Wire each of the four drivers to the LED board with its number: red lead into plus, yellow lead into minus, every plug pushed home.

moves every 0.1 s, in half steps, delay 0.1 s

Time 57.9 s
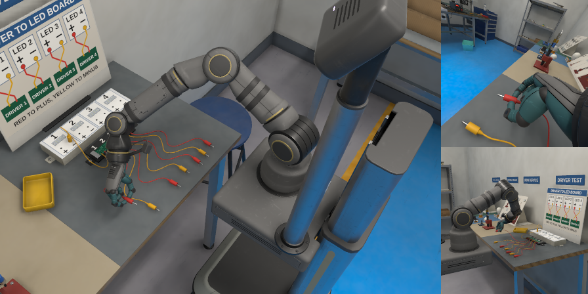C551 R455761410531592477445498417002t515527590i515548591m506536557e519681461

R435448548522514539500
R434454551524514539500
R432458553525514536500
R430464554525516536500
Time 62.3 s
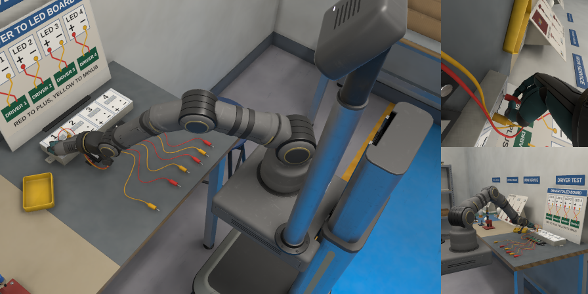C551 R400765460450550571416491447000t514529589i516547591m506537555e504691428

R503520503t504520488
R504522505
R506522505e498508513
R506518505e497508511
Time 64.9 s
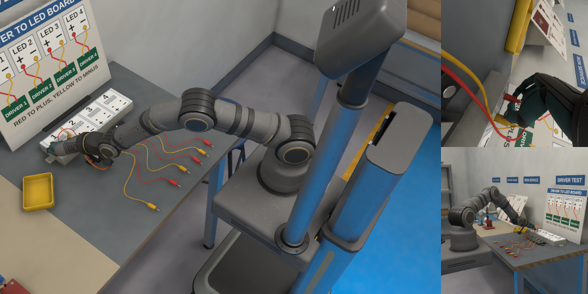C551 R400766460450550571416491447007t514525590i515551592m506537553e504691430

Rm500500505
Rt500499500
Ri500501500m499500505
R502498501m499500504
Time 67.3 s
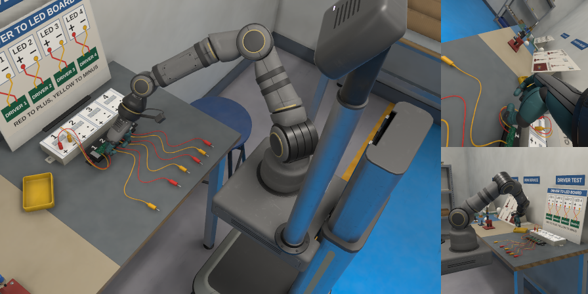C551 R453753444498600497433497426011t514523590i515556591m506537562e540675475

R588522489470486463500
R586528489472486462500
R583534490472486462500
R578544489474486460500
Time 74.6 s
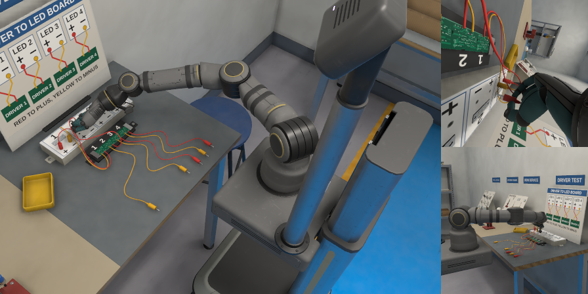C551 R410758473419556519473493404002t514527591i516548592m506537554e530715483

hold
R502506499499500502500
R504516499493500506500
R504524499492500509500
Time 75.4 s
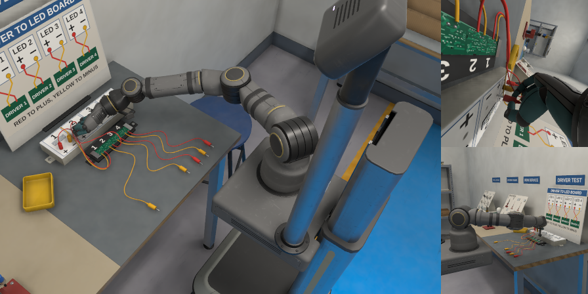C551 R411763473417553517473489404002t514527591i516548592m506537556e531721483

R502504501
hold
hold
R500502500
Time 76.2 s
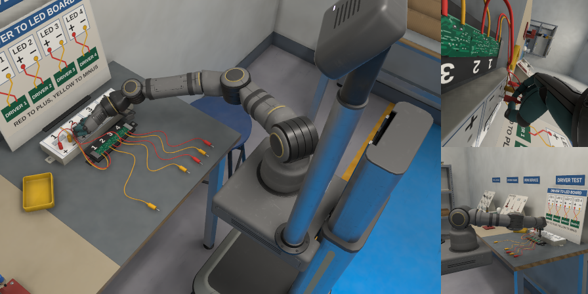C551 R411763473417553517473489404001t514528590i516547592m506537556e531722483

R499510502t504522486i505480484
R499516502t504522486i504480484m500500498
R499518502m500501498
R499520502i505480485
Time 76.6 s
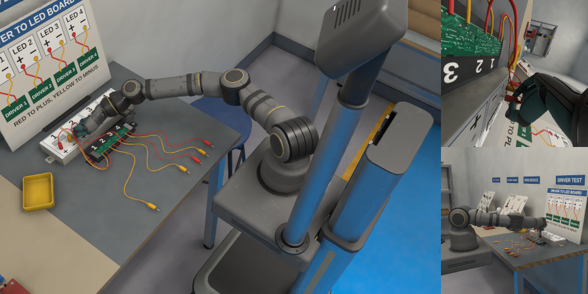C551 R411765473417553517473489404000t513529590i516547591m506537554e531722483

R499518504
R499520504
R499522504
R499524504
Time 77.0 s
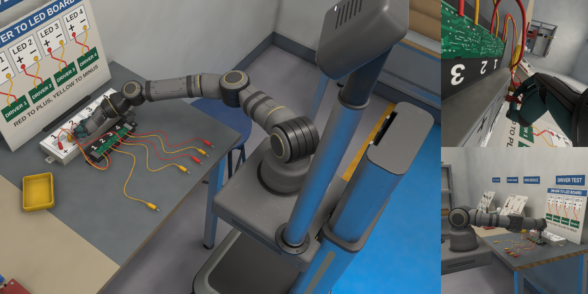C551 R410766473417553517473488404000t511530590i516547591m506538553e531724483

R500524506
R500524506
hold
hold
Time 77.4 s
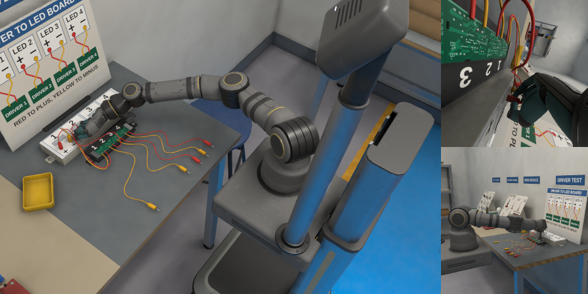C551 R411767473417553517473488404000t510530589i515547591m506538553e530725482

R501506502t507519489i505480486m500500499
R502498499t506515492i503484490
R501494498t506511495i503487493
R502494499t505509497i502490495
R500494500t504507497i502491496
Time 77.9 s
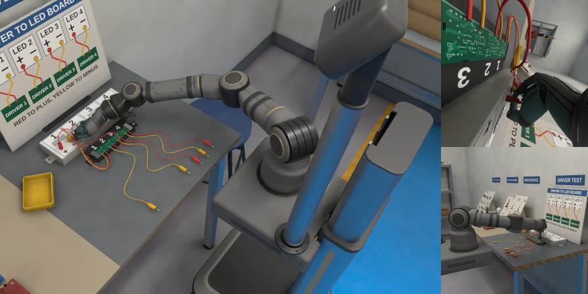C551 R411767473417553517473488404001t512529590i515547592m506538552e531724483

R500496500t503505498i501494497
Rt502503499i500496498m500500501
Rm500499502
Rm500499503
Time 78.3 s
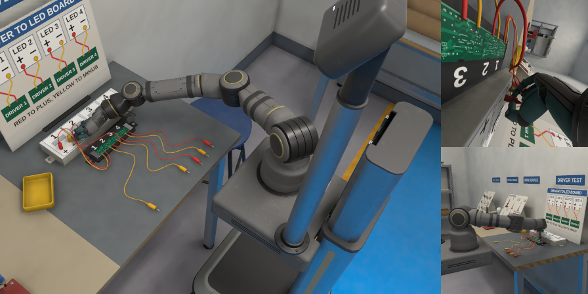C551 R411766473417553517473489404002t513528591i516547593m506538553e531724483

Rm500499503
Rt502503499i501497498m500500503
Rt502500499i500502499m500500504
Rt501497500i499506499m499500505
Rt501496500i499508499m499500505
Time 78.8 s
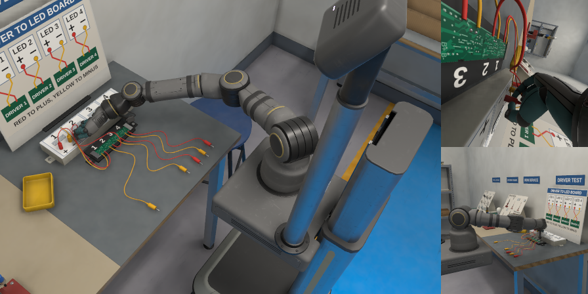C551 R411766473417553517473489404003t514527591i516549592m506537558e531724483

hold
Rm500500502
hold
hold
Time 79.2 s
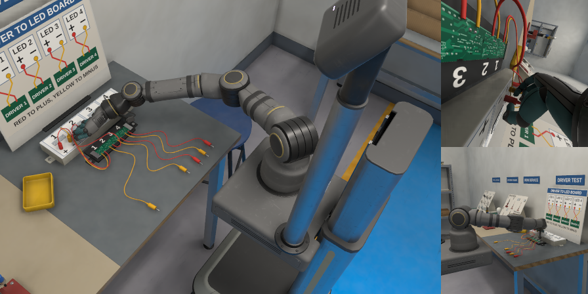C551 R411766473417553517473489404010t514523591i515556591m505537562e531724483

hold
R502496501
R504492501499500496500
R510486499498500486500
R517476493495502476500
R527466486492502465500
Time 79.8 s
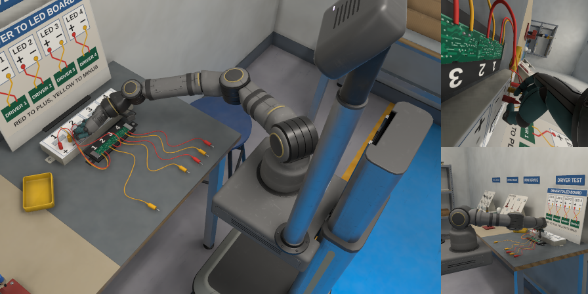C551 R412764472421558517472489405010t514523591i515556591m505537562e531719483

R539458476489504457500
R552452464488504453500
R562452455488504453500
R568458449486504454500
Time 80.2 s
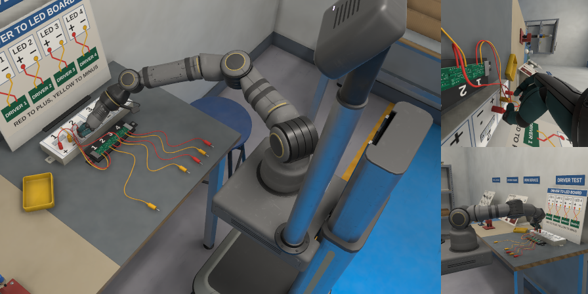C551 R420758467438577514467491406010t515523591i515556591m505537562e531701483

R568466442486504452500
R567474438484506453500
R564480435484506453500
R564486433485506455500
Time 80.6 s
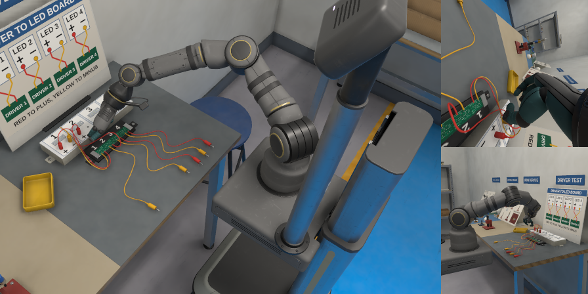C551 R433753456462592508462492408010t515523591i515556591m505537562e533688479

R564490433485504455500
R563496431482504453500
R563500431482504453500e493482483
R563506431482506453500
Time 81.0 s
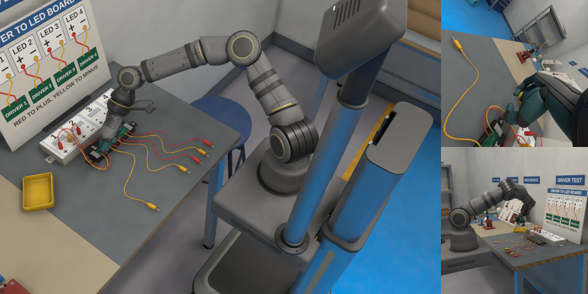C551 R444753444488599499457494410010t515523591i515556591m505537562e532682475

R561512430483506455500
R559520431481506456500
R557526433479506456500
R558534435479506456500
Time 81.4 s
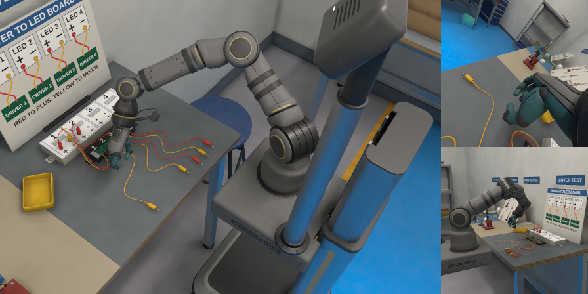C551 R455755431514598488453496412010t515523591i515556591m505537562e530681473

R555544438479508456500
R550554444479508456500
R542560452477508457500
R530560466477508457500
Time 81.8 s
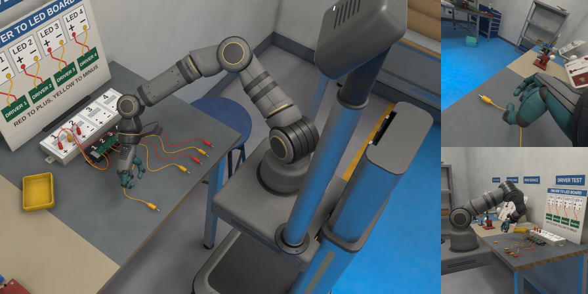C551 R464762422535591477449498414010t515523591i515556591m505537562e527685473

R519554480478508461500
R512542490482506468500
R507526496487504479500
hold
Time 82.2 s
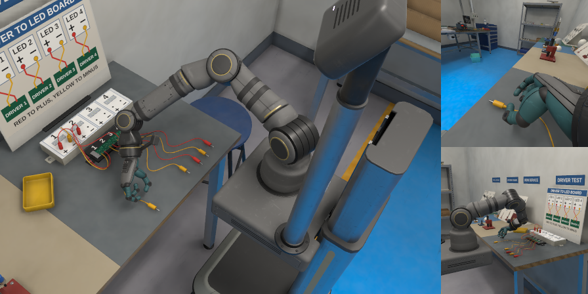C551 R468771418554576464445500417010t515523591i515556591m505537562e520697473

R500504500496502495500
hold
hold
hold
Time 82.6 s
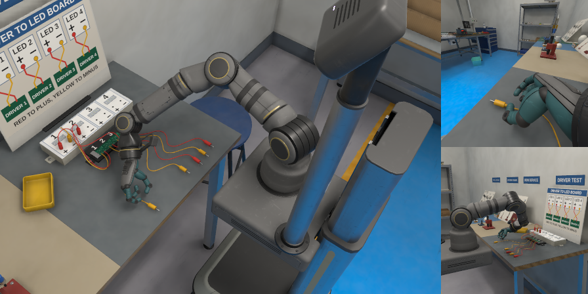C551 R468772418555574462444500417010t515523591i515556591m505537562e520698473

R516512491502494501500
R530524483502492501500
R536534479500492500500
R527534486500496500500
R516526491
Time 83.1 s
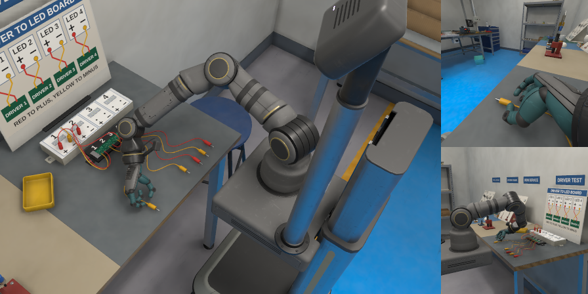C551 R472776415557574465447500415010t515523591i515556591m505537562e520699473

R507518496
hold
hold
hold
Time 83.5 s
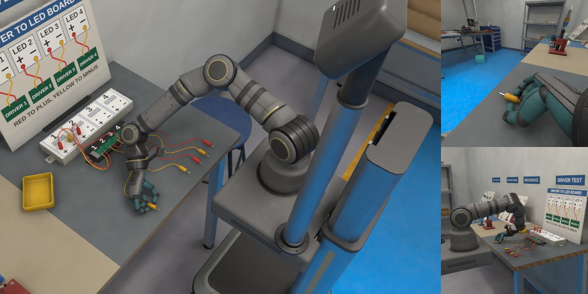C551 R474779414557574465447500415010t515523591i515556591m505537562e519700473

Rt500505500i500495500
hold
hold
Ri501495500
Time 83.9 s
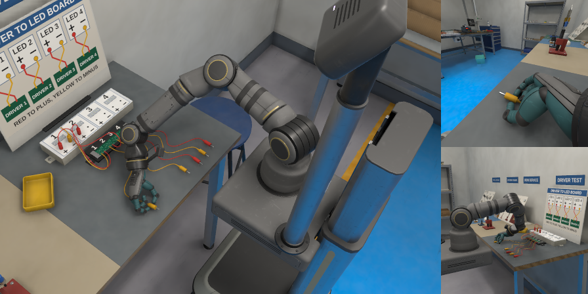C551 R473779414557575465447500415005t515527591i515552591m505537562e519700473

Ri501495500
Ri500499500
Rt500499499i500498499
Rt500503498i501495498m500500498
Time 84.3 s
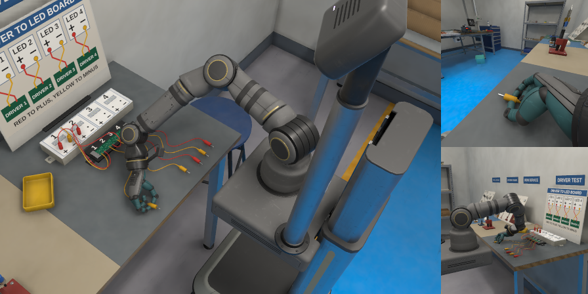C551 R473779414557575465447500415003t515528591i515550592m505536562e519700473

R501498502i501495498m500500497
R501490502
R501478502t500502499i500497499m500500497
R502466499m500500497
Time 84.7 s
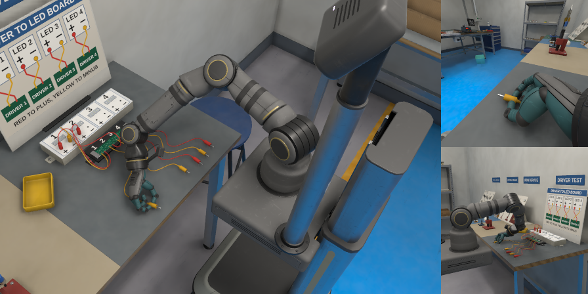C551 R473778414557575465447500415002t515528590i516548591m505537559e520699473

R502468499
hold
R501490502
hold
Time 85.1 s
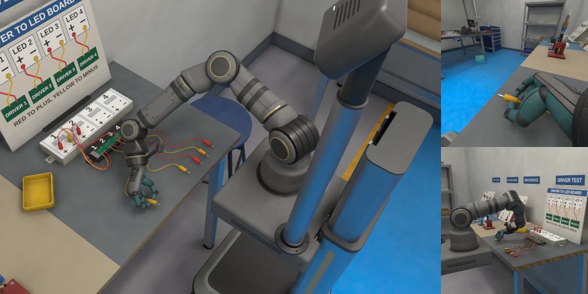C551 R474774414557575465447500415002t515527590i515548592m505537557e521697473

hold
hold
R501486504504498507500
R503472512509496516500
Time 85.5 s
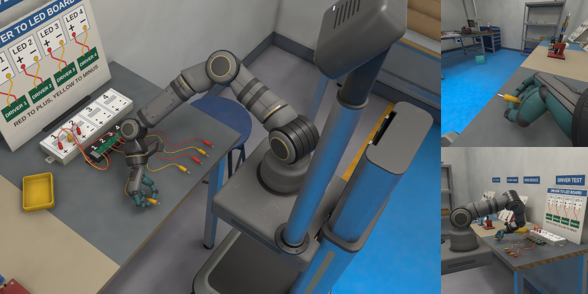C551 R474773414556575465447500415002t515527590i515548592m505537557e521696473

R504456528514494527500
R505448546517494537500
R504442572521494542500
R500438594521492542500t500503499
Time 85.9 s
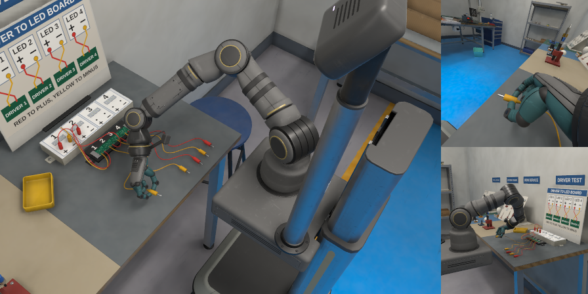C551 R474766421541588475450499413002t515527590i515548592m505537557e529685475

R497440609521492542500t500504499i501496498m500501499
R492446615519492542500m500501498
R486452617519494544500
R481456618519494544500t500502499i500497499
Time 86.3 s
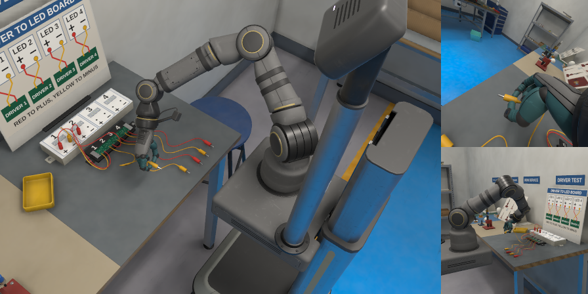C551 R472757438521597486454497411002t515528590i516548592m505537555e539678477

R472458617519494544500
R463462615517494545500m500500501
R454466612517494545500
R444470608517494545500
